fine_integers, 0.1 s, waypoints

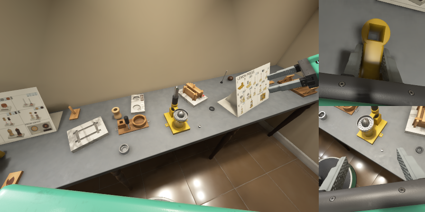R 533 -367 448, 30 64 -70, 91 -42 0, 80. L 295 929 63, 45 21 -87, 44 -90 2, 30. Base. Camera 134 10 700, 69 6 -72, 9 -100 0
53336,-36687,44776,-21681,-13808,-9051,7991,29532,92930,6348,-28632,-6666,-7720,2991,0,0,0

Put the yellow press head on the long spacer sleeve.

53299,-36704,44797,-21685,-13786,-9082,7991,29757,92647,8363,-28616,-6643,-7794,0,-27,71,-6
